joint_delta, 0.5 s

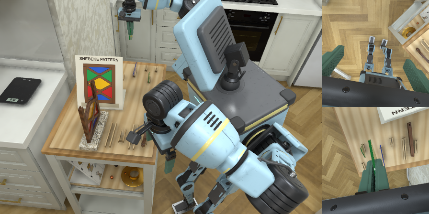R joints 57 129 -36 92 119 -101 -80, 182 -651 1256, 0 0 -100, 86 -51 0, 3. L joints 146 30 -94 91 -53 105 -115, 402 140 1323, 1 0 -100, 0 -100 0, 110. Torso joints 488. Base. Camera 599 499 1919, -34 -62 -71, -90 44 4

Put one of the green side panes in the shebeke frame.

R296477703567566569683497 L497501499500499498499500 T501 B500500500
